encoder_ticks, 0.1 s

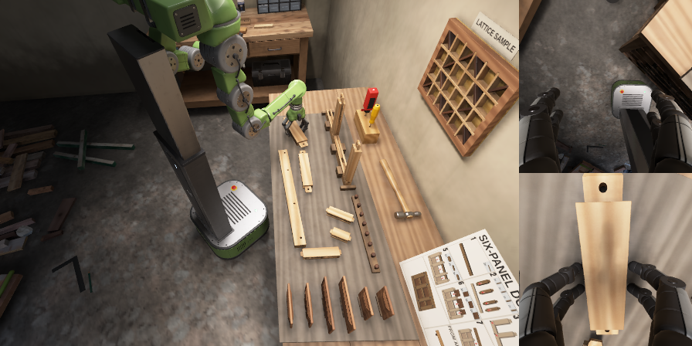R joints -2 5 -6 101 136 125 161, 434 -183 32, -1 0 -100, 93 -38 0, 66, tips 18 -41 147, 18 41 147, -18 41 146, -18 -41 147. L joints 19 -34 91 55 59 -146 130, 426 315 230, 0 0 -100, 0 -100 0, 126, tips 18 74 147, 18 -74 147, -18 -74 147, -18 74 147. Torso joints 817. Base. Camera -324 -901 989, 35 51 -78, 76 -64 -8
2021,2105,1977,3199,3599,3465,3878,66,18,-41,147,18,41,147,-18,41,146,-18,-41,147,2261,1664,3080,2674,2716,384,3527,126,18,74,147,18,-74,147,-18,-74,147,-18,74,147,817,0,0,2048

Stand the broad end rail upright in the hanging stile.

2022,2103,1976,3198,3605,3456,3882,66,18,-41,147,18,41,147,-18,41,147,-18,-41,147,2261,1664,3080,2674,2716,384,3527,126,18,74,147,18,-74,147,-18,-74,147,-18,74,147,817,0,0,2048
